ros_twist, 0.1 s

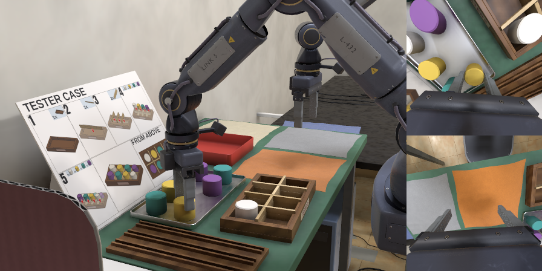R 412 -169 129, 0 0 -100, 0 100 0, 110. L 519 289 44, -1 0 -100, -80 60 1, 45. Base. Camera -7 1102 472, 48 -83 -28, -87 -50 -2

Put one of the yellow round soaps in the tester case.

right_twist: {linear: {x: 0.000, y: 0.000, z: 0.000}, angular: {x: 0.00, y: 0.00, z: 0.00}}
right_gripper: {position: 0.110}
left_twist: {linear: {x: 0.004, y: 0.001, z: 0.026}, angular: {x: 0.00, y: 0.00, z: 0.00}}
left_gripper: {position: 0.039}
cmd_vel: {linear: {x: 0.000, y: 0.000}, angular: {z: 0.00}}
